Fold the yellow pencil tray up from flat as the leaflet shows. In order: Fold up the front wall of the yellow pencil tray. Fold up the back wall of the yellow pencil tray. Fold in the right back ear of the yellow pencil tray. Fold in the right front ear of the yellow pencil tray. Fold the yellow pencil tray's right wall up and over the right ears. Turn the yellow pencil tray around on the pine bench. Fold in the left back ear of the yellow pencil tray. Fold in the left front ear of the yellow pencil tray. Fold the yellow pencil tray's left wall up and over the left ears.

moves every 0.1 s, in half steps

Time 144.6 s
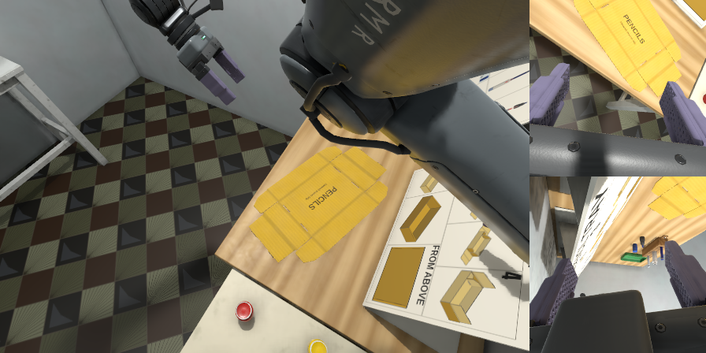C557 R593592290514579560401513507094e515528296 L479594370562574476487479403094e373528352

hold
hold
Re516498499
Re526496501
Re528494501
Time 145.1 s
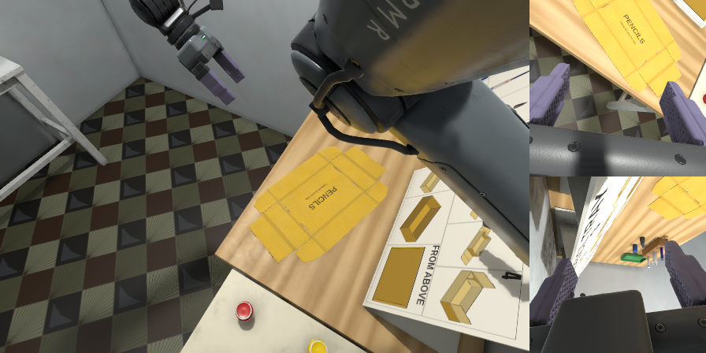C557 R593592290514579560401513507094e518527296 L479594370562574476487479403094e373528352

Re528492501
hold
Re512496500
hold
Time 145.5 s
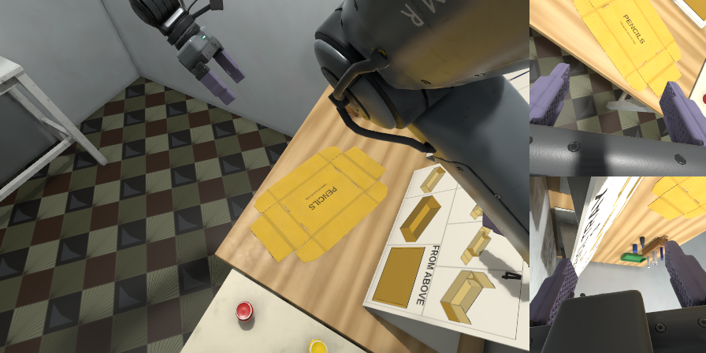C557 R593592290514579560401513507094e522526296 L479594370562574476487479403094e373528352

hold
hold
hold
B501503497
B502507491
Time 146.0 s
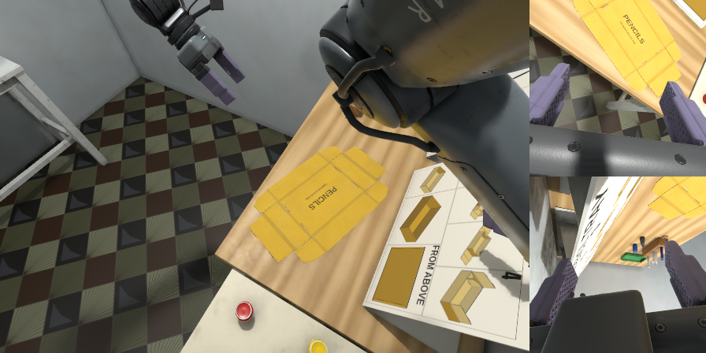C557 R593592290514579560401513507094e522526296 L479594370562574475487479403094e373528352

B503512483
B504517477
B505522471
B506527465
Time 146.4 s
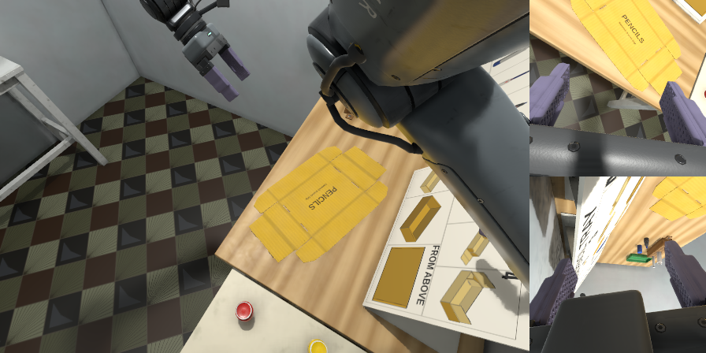C557 R590592285518579559402513514094e519526296 L482594373560574471480479404094e374528362

B507531459
B509535453
B511539447
B512543442
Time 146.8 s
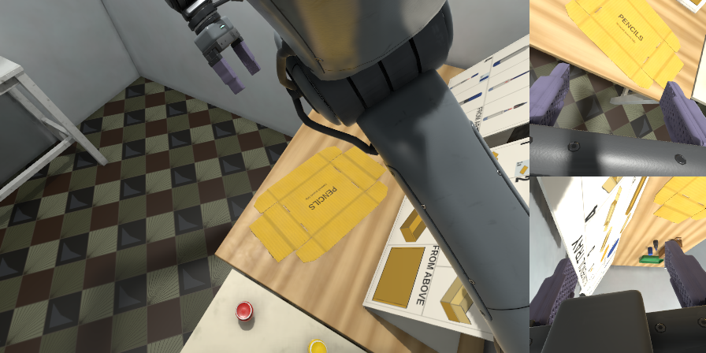C557 R581592276527578556405513528094e513526297 L487594379555574463467479408094e379528383

B512547438
B513550434
B514552431
B516554427
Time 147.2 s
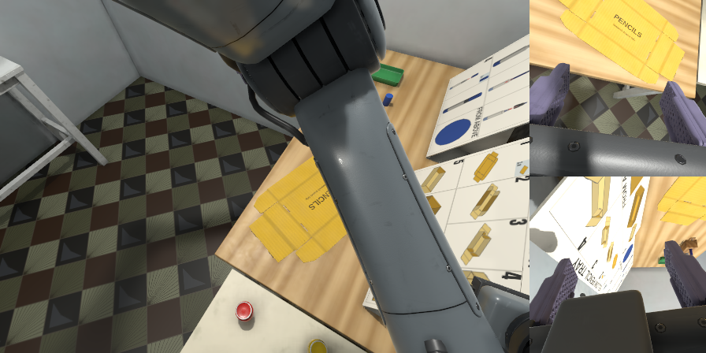C557 R566592265538578549412513547094e504526300 L495594385547574452449479417094e391528412

B516556425
B517558422
B517559420
B518560419
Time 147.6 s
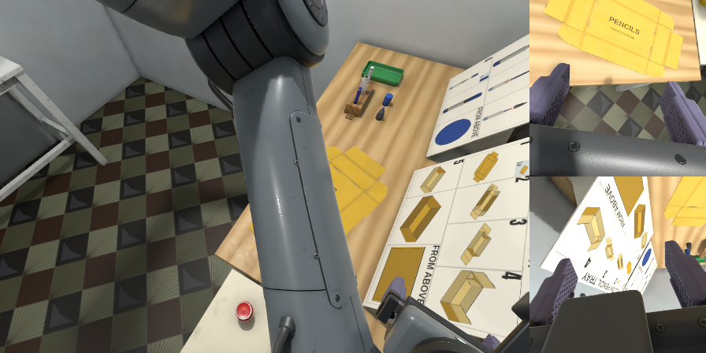C557 R547592257548578539426513566094e495526306 L507594391534574442430479432094e412528442

B518561418
B518561418
B517560419
B517559420
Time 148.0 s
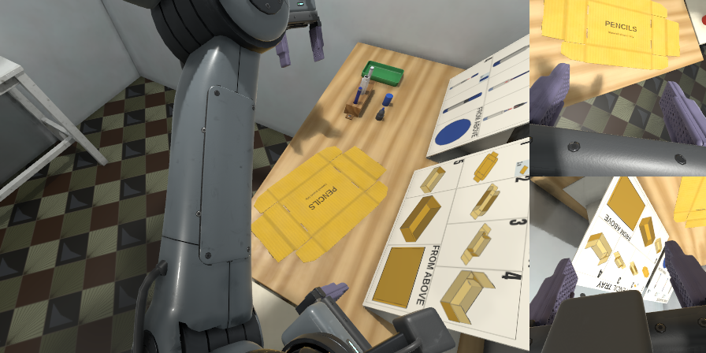C557 R525592254557578525446513583094e487526314 L520594393518574436415479452094e442528467

B517558421
B516557423
B516555426
B515553429
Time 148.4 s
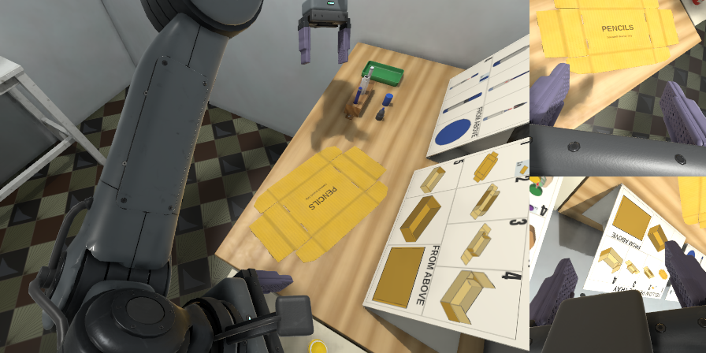C557 R507592255561578513464513593094e482526323 L532594393504574433407479471094e474528482

B514551432
B513548436
B512544441
B510540446
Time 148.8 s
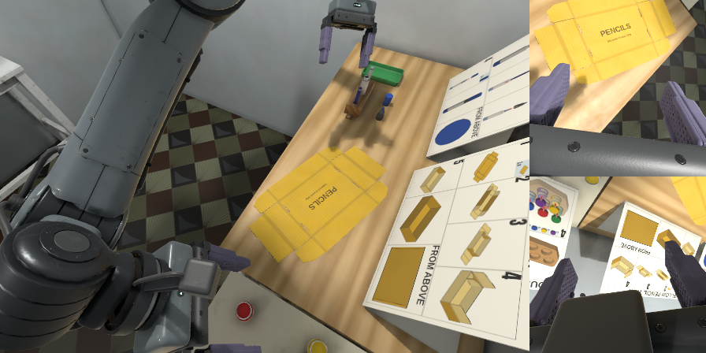C557 R488592261562578498487513598094e479526332 L544594389489574434403479493094e504528489

B509536451
B508532457
B507528462
B506524468
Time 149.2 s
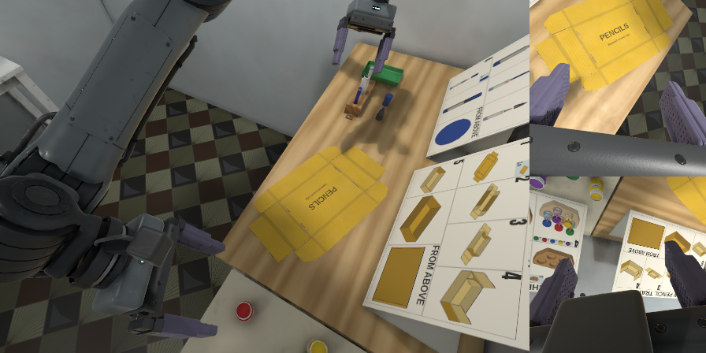C557 R477592267561578490500513599094e478526338 L550594386480574436402479507094e525528490

B505520475
B503515481
B502509487
B501504494
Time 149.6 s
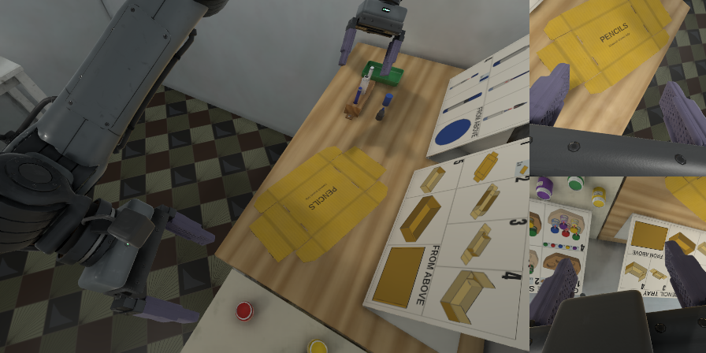C557 R473592270560578486507513599094e478526341 L553594384476574438403479513094e534528490

hold
hold
hold
hold
hold
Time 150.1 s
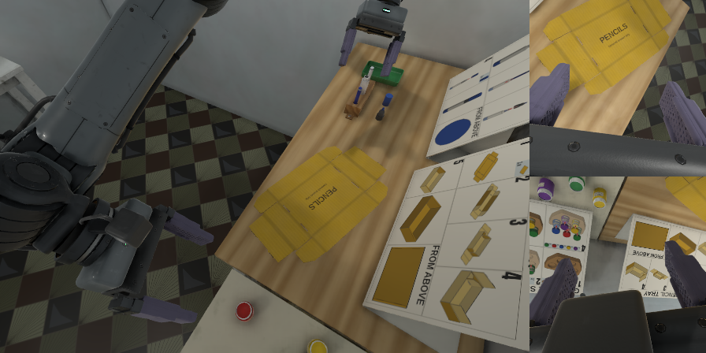C557 R472592270560579486507513599094e478526341 L553594384475574438403479513094e534528490

hold
L496504496500496500500
L492510488498492502500e496504502
L485516482498488504500e494504502
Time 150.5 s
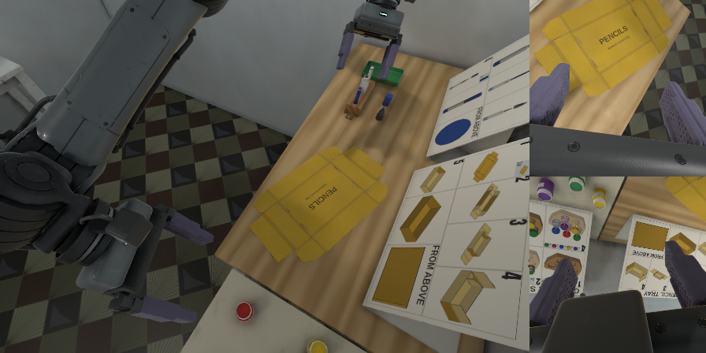C557 R472592270560579486507513599094e478526341 L552596382477574436403478509094e534529490

L481518479498484504500e490506502
L473524475496480506500e486508504
L467528471494476510500e484510507
L461526469494470512500e482512509
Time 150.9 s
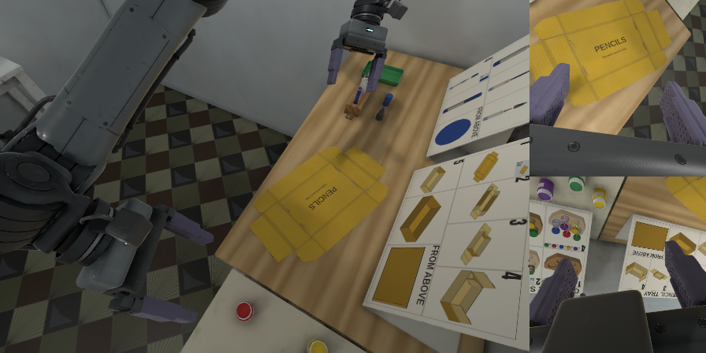C557 R472592270560579486507513599094e478526341 L545601376484571431404472493094e531531491

L455526470492466514500e478514511
L449526474491464516500e474514511
L443522478491462518500e472512513
L437518484489460522500e472512513
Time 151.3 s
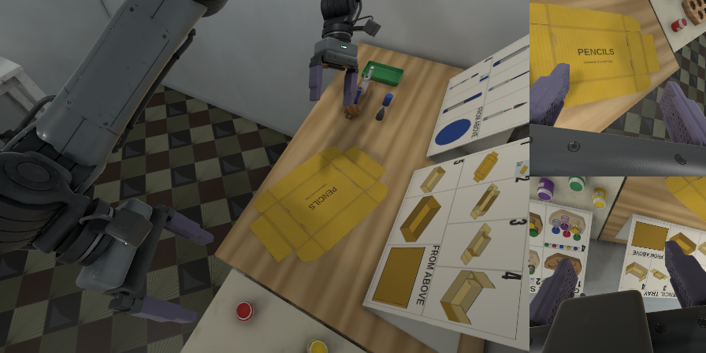C557 R472592270560579486507513599094e478526341 L533606370495564424415458470094e526533493

L436514490487456526500e471514515
L434512498487454528500e469514515
L432506506487454530500e468512513
L435502516487454532500e469510515
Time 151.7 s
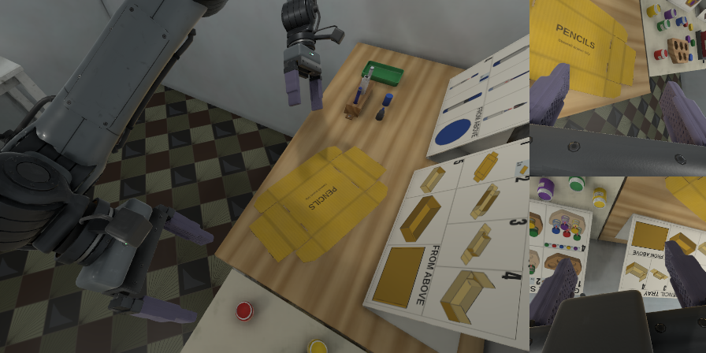C557 R472592270560579486507513599094e478526341 L518608371509557418442437449094e520536496

L439500524487454532500e471510515
L443496532487454534500e470508513
L447496540489454534500e470506513
L451494544491456530500e472506513
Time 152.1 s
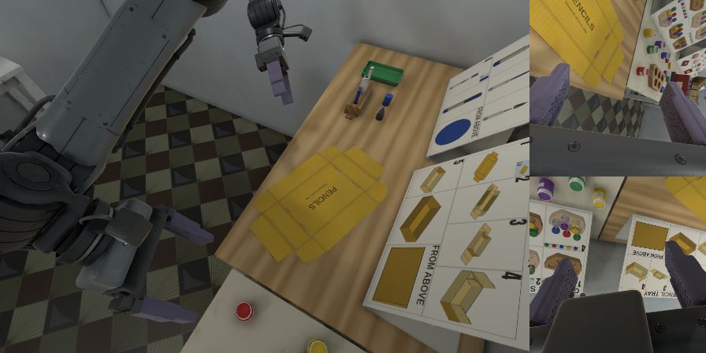C557 R472592270560579486507513599094e478526341 L506608379523554419481421441094e513538499

L456494546491460528500e474506511
L464494545493464526500e476504511
L470496545495466524500e478504511
L473496541495472520500e482504509
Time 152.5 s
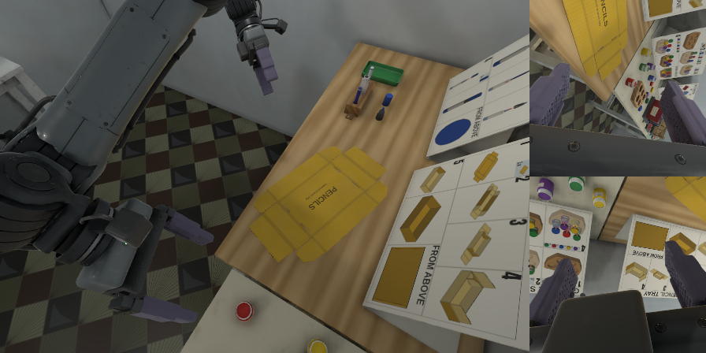C557 R472592270560579486507513599094e478526341 L498606389534556424513418445094e508539502

L479496535495478516500e486502506
L485498527496482512500e490502504
L491498518498488508500e492502500
L494500508500494504500
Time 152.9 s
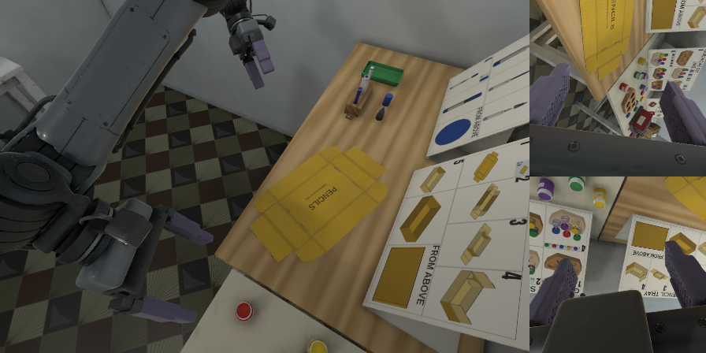C557 R472592270560579486507513599094e479526341 L495606394538557427526418449094e506539503

hold
L500500500
hold
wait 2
R502500498500498500500
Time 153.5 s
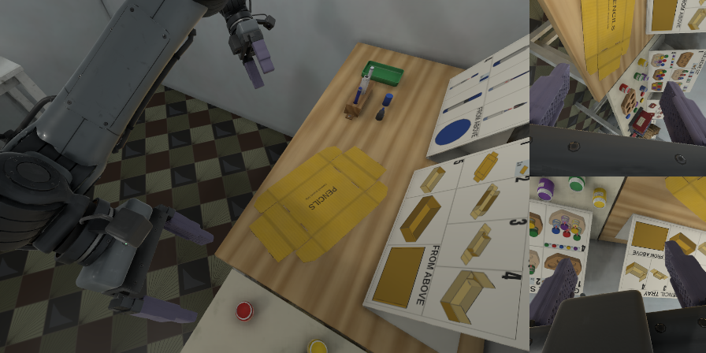C557 R472592270560579486507513599094e479526341 L494606394538557427527418449094e505539503

R508500496498496500500
R512498494496492500500
R518498491494486500500
R526496487492482498500
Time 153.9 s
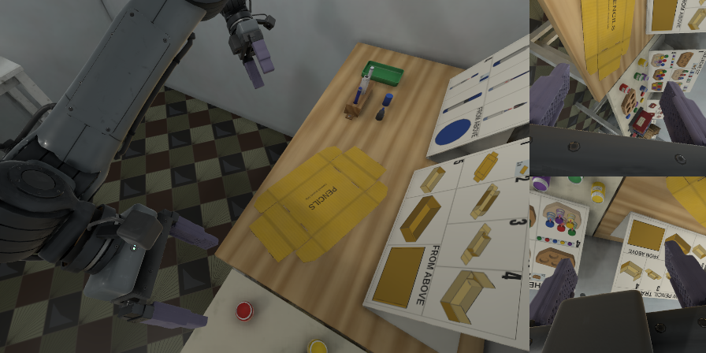C557 R476592268561578488498516599094e478527340 L495606394538557427527418449094e505539503

R530498487490480498500e492508502
R536498489490476498500e490512506
R542500493488470500500e488512502
R548498490486466500500e486512498
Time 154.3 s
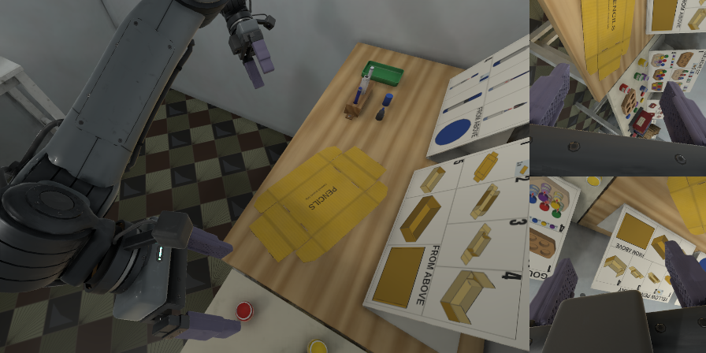C557 R485591266564577495478525594094e475529341 L495606394538557427527418449094e505539503

R550502496486464500500e484514501
R552504502486460500500e484514501
R552506508486458502500e482514501
R548506510484458505500e480516503
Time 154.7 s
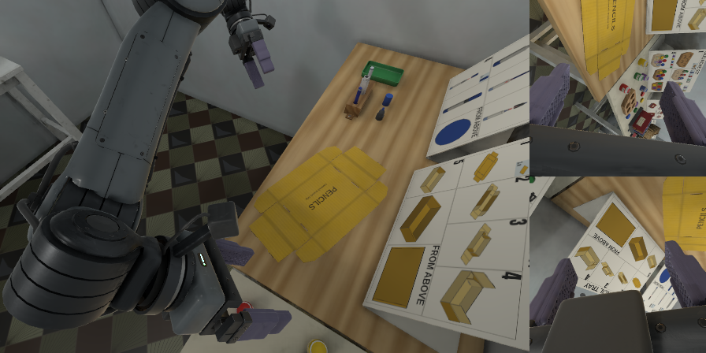C557 R496592266562578506450534580094e471532340 L495606394538557427527418449094e505539503

R538510513482456507500e478518503
R527514515482456509500e474520503
R514512514480458513500
R504510512477460517500
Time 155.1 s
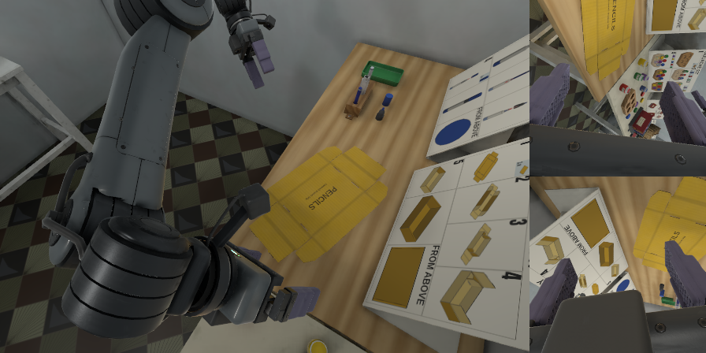C557 R501595269553583513427538556094e465537341 L495606394538557427527418449094e505539503

R496508510473462517500
R490506508471462519500
R492502510471462519500
R502496514469458515500
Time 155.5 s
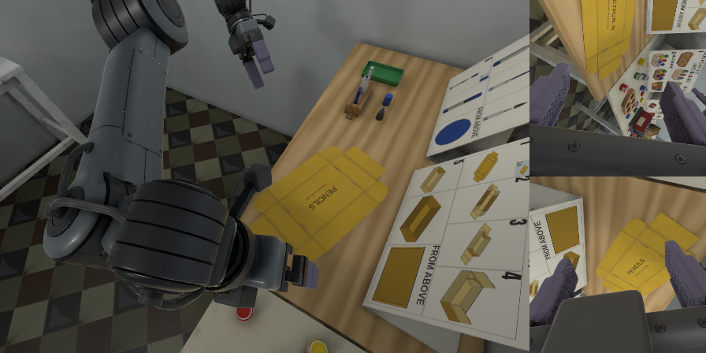C557 R500596272535593506408534518094e455543343 L494606394538557427527418449094e505539503

R519490517468454511500
R537482521468448505500e462516505
R559472524466438499500e470512497
R581462527466432495500e475506483
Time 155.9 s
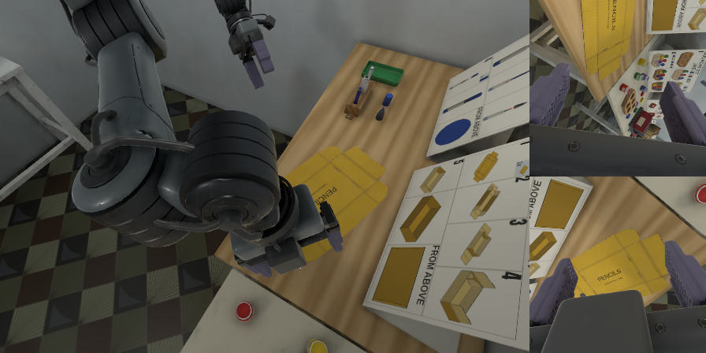C557 R508592276532595496408530475094e446547343 L494606394538557427527418449094e505539503

R599452527464424489500e483500471
R611444532461418483500e489494460
R613442540459414483500e494492454
R612444548457412481500e498486450
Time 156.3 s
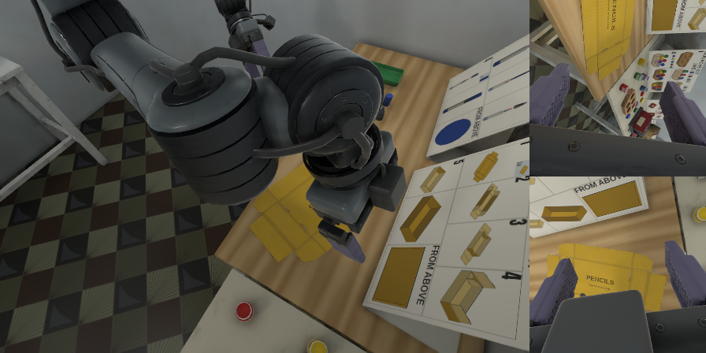C557 R534579286546588492452517414094e443546335 L494606394538557427527418449094e505539503

R606450554457410481500
R592460561455412484500
R578472567455414484500
R562486570457416483500e494478448
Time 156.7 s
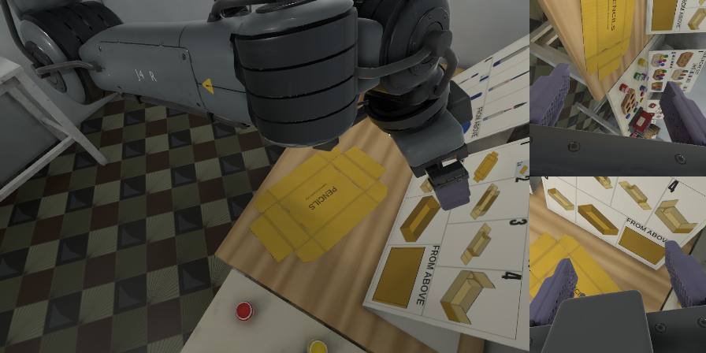C557 R554572301560580500519486403094e443542324 L495606394538557427527418449094e505539503

R546498568457418485500e490476446
R530510565460422487500e490476452
R516520563462426487500e490478456
R504528558464428487500e489478458
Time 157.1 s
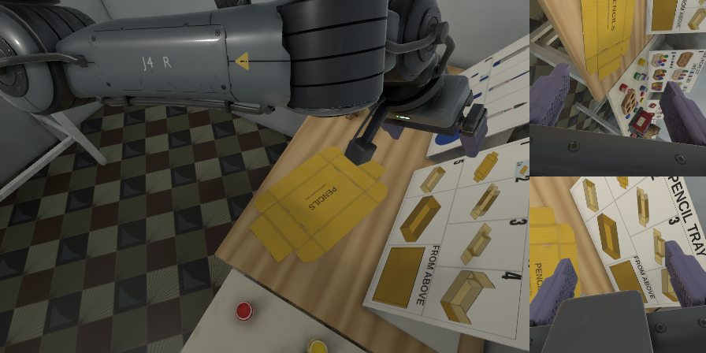C557 R559576316563577513565456438094e441537313 L495606394538557427527418449094e505539503

R494536552466432489500e489476458
R484542545470436489500e489476460
R475546537474440491500e487478466
R467546529476444491500e487478468
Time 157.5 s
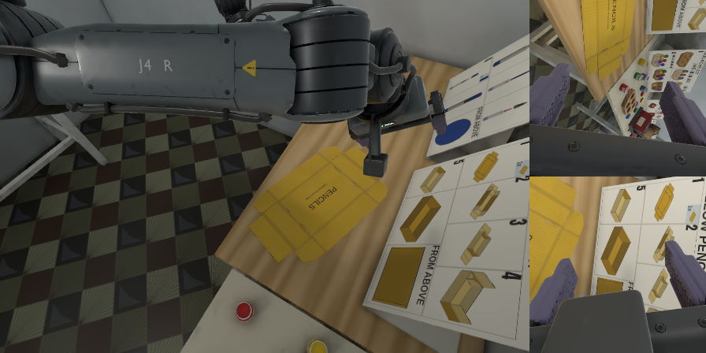C557 R554586326559577525580442487094e439532305 L494606394538557427527418449094e505539503

R463546523478448491500e485478471
R459546519480454493500e485480474
R459544515482458493500e487482476
R458540509486462492500e487482478
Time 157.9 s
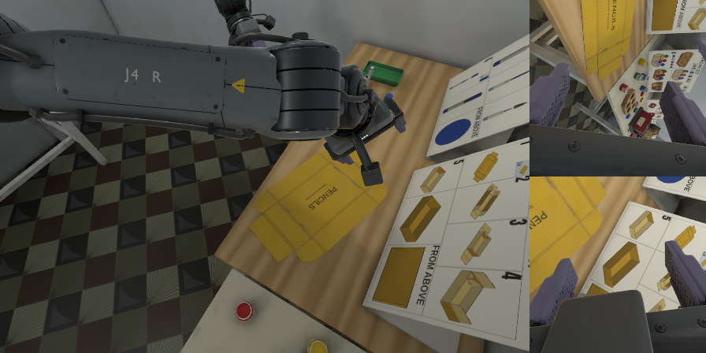C557 R545596330554578533574438525094e435528299 L495606394538557427527418449094e505539503

R458538505488466494500e487484480
R460534505490470496500e489486484
R464528503492474496500e492488486
R468522501494478496500e492490488
